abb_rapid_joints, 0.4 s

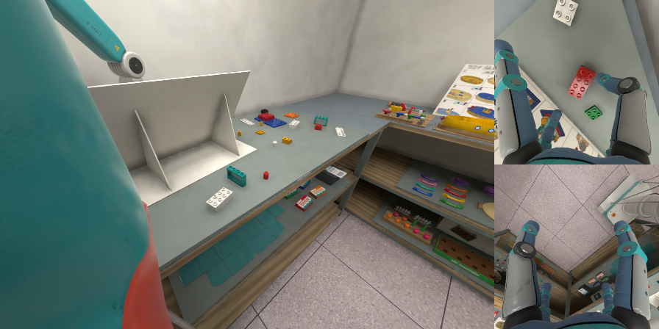R joints 76 75 -54 98 -81 104 132, 456 -360 351, 0 0 -100, 1 100 0, 126, tips 0 -73 123, 72 0 123, 0 72 123, -72 0 123. L joints 35 107 -92 82 -56 47 73, 179 718 82, -11 -2 -99, -26 97 1, 74, tips 0 44 123, 97 0 108, 0 -44 123, -96 0 108. Torso joints 515. Base. Head 52 34. Camera 131 69 327, 51 65 -57, 78 -62 0
T_ROB_R: MoveAbsJ [76.5,74.6,-54.4,98.0,-80.7,103.6,132.5], vmax, fine, tool0;
T_ROB_R: g_MoveTo 126.1;
T_ROB_R: Set_thumb [0.0,-72.6,123.2];
T_ROB_R: Set_index [72.4,0.0,123.3];
T_ROB_R: Set_middle [0.0,72.5,123.2];
T_ROB_R: Set_ring [-72.5,0.0,123.2];
T_ROB_L: MoveAbsJ [34.7,106.5,-91.9,81.6,-55.6,46.6,72.5], vmax, fine, tool0;
T_ROB_L: g_MoveTo 74.2;
T_ROB_L: Set_thumb [0.0,43.9,123.0];
T_ROB_L: Set_index [96.6,0.0,108.2];
T_ROB_L: Set_middle [0.0,-43.8,123.1];
T_ROB_L: Set_ring [-96.4,0.0,108.5];
Set_torso [514.8];
Set_base [0.0,0.0,0.0];
Set_head [51.6,34.5];

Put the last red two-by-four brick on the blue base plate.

T_ROB_R: Set_thumb [0.0,-72.5,123.2];
T_ROB_R: Set_index [72.3,0.0,123.3];
T_ROB_R: Set_middle [0.0,72.3,123.3];
T_ROB_R: Set_ring [-72.3,0.0,123.3];
T_ROB_L: MoveAbsJ [33.5,101.7,-92.5,73.9,-49.6,50.2,84.5], vmax, fine, tool0;
T_ROB_L: g_MoveTo 74.7;
T_ROB_L: Set_thumb [0.0,44.1,123.0];
T_ROB_L: Set_index [96.1,0.0,108.8];
T_ROB_L: Set_middle [0.0,-44.1,123.1];
T_ROB_L: Set_ring [-96.4,0.0,108.6];
Set_head [51.5,34.5];
